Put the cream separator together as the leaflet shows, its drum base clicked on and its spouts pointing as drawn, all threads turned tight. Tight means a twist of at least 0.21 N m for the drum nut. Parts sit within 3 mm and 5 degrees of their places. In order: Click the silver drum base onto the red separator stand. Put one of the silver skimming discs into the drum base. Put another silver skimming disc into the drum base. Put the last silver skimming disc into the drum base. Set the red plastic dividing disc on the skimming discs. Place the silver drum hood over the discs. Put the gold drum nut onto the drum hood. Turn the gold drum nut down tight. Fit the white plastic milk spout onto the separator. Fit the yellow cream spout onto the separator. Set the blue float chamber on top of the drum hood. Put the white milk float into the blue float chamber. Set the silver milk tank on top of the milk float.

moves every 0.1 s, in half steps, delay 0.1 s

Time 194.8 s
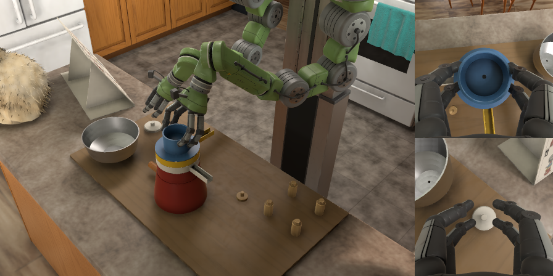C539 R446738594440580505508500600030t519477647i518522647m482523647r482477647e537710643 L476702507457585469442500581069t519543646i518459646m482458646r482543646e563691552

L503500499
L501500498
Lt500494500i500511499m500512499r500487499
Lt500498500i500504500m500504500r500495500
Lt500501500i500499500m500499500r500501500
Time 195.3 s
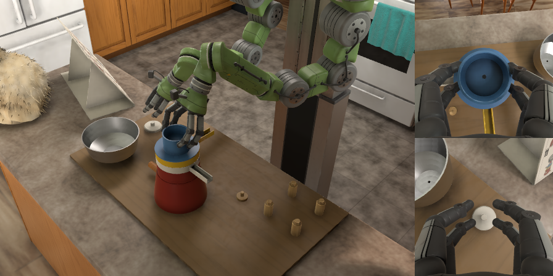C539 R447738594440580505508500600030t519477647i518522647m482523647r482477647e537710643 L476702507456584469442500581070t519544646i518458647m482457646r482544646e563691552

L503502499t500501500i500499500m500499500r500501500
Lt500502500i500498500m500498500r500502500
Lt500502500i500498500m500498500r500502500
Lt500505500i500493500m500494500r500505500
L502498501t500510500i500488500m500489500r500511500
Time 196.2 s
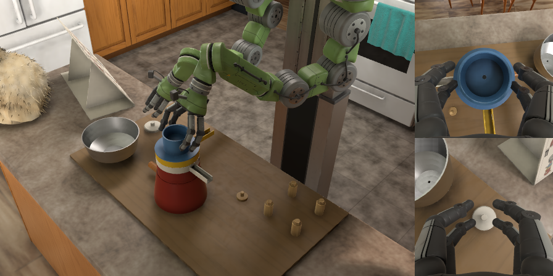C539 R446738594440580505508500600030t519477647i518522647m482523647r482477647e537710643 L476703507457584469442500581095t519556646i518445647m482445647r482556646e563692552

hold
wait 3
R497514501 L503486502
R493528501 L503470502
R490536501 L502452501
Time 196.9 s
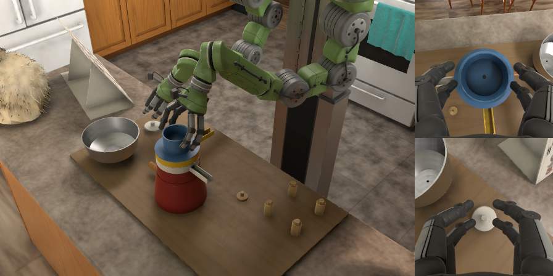C539 R445741594440580505508500600030t519477647i518522647m482523647r482477647e537711643 L476700507456584469442500581095t519556646i518445647m482444647r482556646e562690552

R490540501498500499500 L504438498500498500500
R495536502 L521430487499492502500
R497528501t500504500i500497500m500497500r500503500 L541432473499488502500
R502516501t500506500i500494500m500495500r500506500 L562460455498484503500
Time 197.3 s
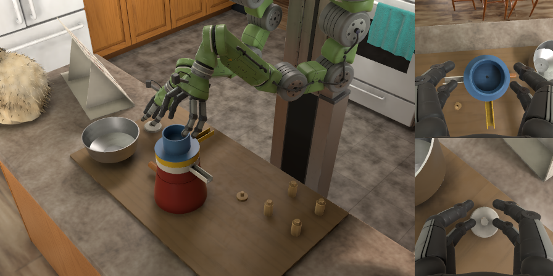C539 R444748594440580504508500600029t519477647i518522647m482523647r482477647e537713643 L479687504457584467439500579095t519556646i518445647m482444647r482556646e561684550

R503508502t500506500 L580490440495480504500
R504504500t500506500i500494500m500495500r500506500 L588510435496480502500
Rt500505500i500495500m500495500r500505500 L587518436496480502500
Rt500501500i500499500m500498500r500501500 L584526437496480502500
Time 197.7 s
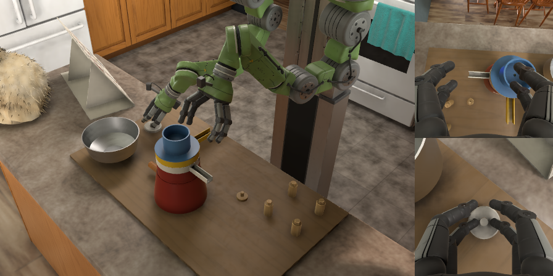C539 R444750594440580504508500600014t519485647i518515647m482517647r482484647e537713643 L498686490460581458427500569095t519556646i518445647m482444647r482556646e571687548

Rt500504498i500494498m500494498r500506498 L581530438495480502500
Rt500501500i500499500m500498500r500502500 L581534438495480502500
Ri500499500m500498500 L580536440495480504500
L578536443495480504500
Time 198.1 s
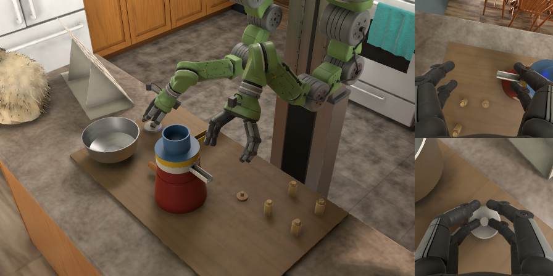C539 R444750594440580504508500600009t519487646i518512646m482515646r482486647e537713643 L514693477464579451419500559095t519556646i518445647m482444647r482556646e578693547

Rm500497500 L574534446496482502500
Rr500502499 L564530451497484501500
R500498500 L551526462497486501500
R499488502m500497499r500503499 L538520473497492501500
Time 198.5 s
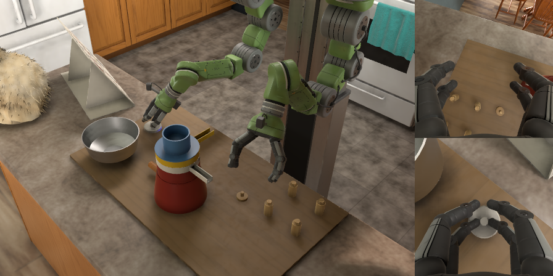C539 R444750594440580504508500600010t519487647i518513647m482514647r482485647e537713643 L530701465470577444412499547095t519556646i518445647m482444647r482556646e586700547

R502476501 L526512483
R504460498500494500500r500503499 L514506492
R504444493500488500500m500496499
R509430480500482500500r500504499
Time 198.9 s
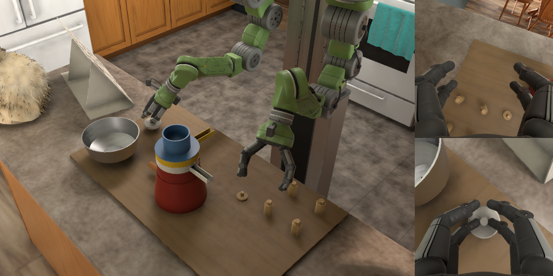C539 R444744593440580502504500600010t519487647i518513647m482514647r482485647e536712642 L533703462470577443411499546095t519556646i518445647m482444647r482556646e587701547

R514424467500476500500
R518420453500474500500r500504498
R519420442500474500500
R522422437500474500500m500496498r500505498
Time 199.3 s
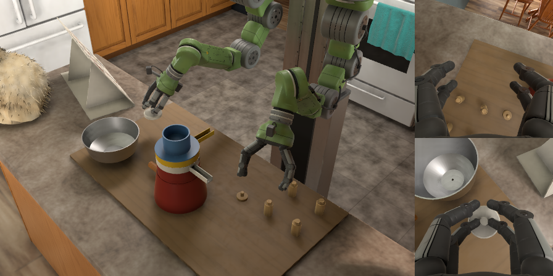C539 R448725582441580490484500599010t519487647i518513647m482514647r482486647e533707639 L533702462470577443411500546095t519556646i518445647m482444647r482556646e587701547

R524426433500472500500
R526432430500472500500
R527434428498472499500
R525436427498472499500m500495498e473478455
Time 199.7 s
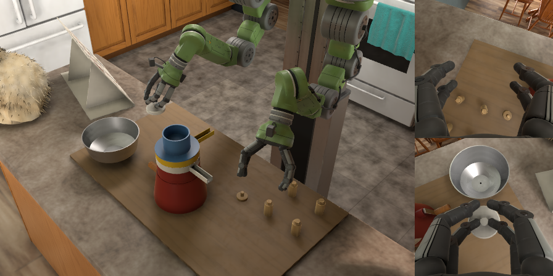C539 R452712568443580480467500594010t519487647i518513647m482514647r482486647e529702634 L533703462470577443411500546095t519556646i518445647m482444647r482556646e587701547

R526438425498472499500e471480449
R528440422498472499500e473480443
R528442422500474500500r500506499e475478442
R528446419499474502500e477472443
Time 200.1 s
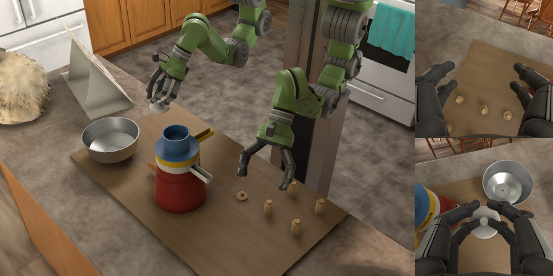C539 R458698551449580469448500585010t519487647i518513647m482514647r482486647e523697623 L533703462470577443411500546095t519556646i518445647m482444647r482556646e587701547

R529448417497472501500r500506498e481464448 Le500500500
R530452418498472499500
R530454418498472499500
R529458416498472499500m500494498
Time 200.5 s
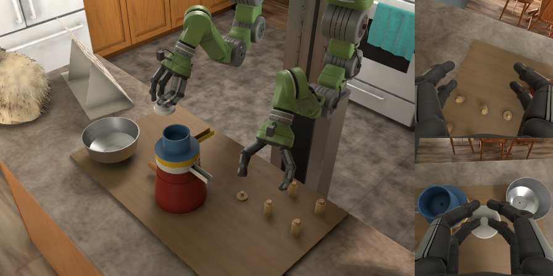C539 R466686529458580458430500571010t519487647i518513647m482514647r482486647e518687607 L534703462470577443411500546095t519556646i518445647m482444647r482556646e587701548

R529462413498472499500r500506498
R529472416497474501500
R527486424497476501500
R523504439497480501500
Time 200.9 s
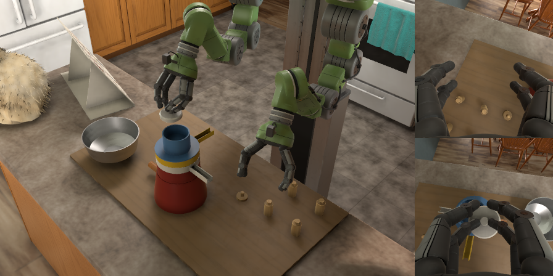C539 R472680510467580451417500556010t519487647i518513647m482514647r482486647e516680596 L533703462470577443411500546095t519556646i518445647m482444647r482556646e587701548

R515518458497488501500
R507524479498494499500m500493498
R502520497
R500512504r500506497
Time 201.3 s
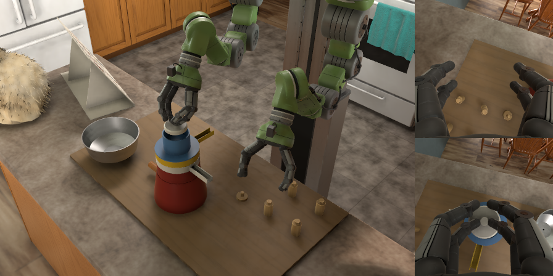C539 R475685503470580449414500551010t519487647i518513647m482514647r482486647e516681593 L534703462470577443411500546095t519556646i518445647m482444647r482556646e587701548

hold
hold
Rm500493498r500507498
Rr500507498
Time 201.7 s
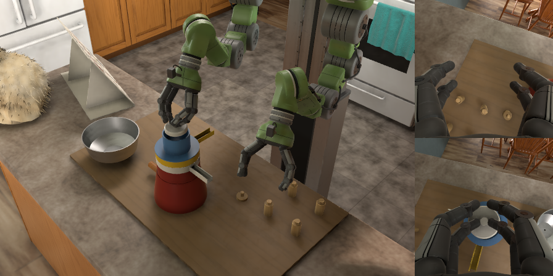C539 R475685504470580448414500551010t519487647i518513647m482514647r482486646e516682593 L534703462470577443411500546095t519556646i518445647m482444647r482556646e587701548

hold
R500498504m500493498
L500498504
R500498504
hold
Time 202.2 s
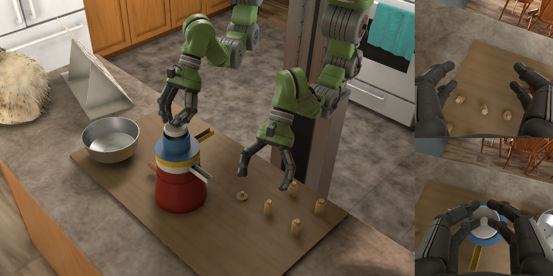C539 R474685504470580448414500551010t519487647i518513647m482514647r482486647e516682593 L533703462470577443411500546095t519556646i518445647m482444647r482556646e587701548

Rr500508497
Rm500493497
R500502504
R500510504
R502514505
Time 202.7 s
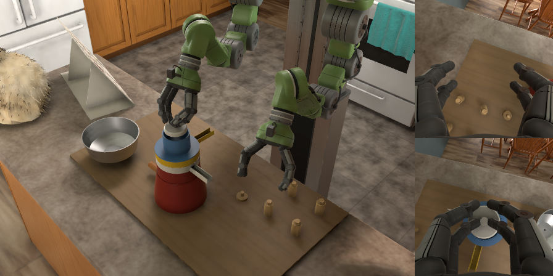C539 R474686504470580448414500551010t519487647i518513647m482513647r482486647e516682594 L533703462470577443411500546095t519556646i518445647m482444647r482556646e587701548

R502516505
R500516504
R500516504
R501516503r500509497
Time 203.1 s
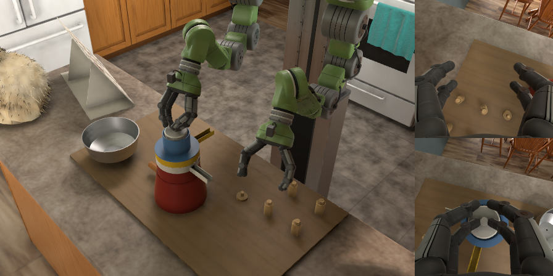C539 R474690504470580448414500551010t519487647i518513647m482513647r482486647e516684595 L533703462470577443411500546095t519556646i518445647m482444647r482556646e587701548

R501514503m500492497
R501514503
R501512503
R501510503
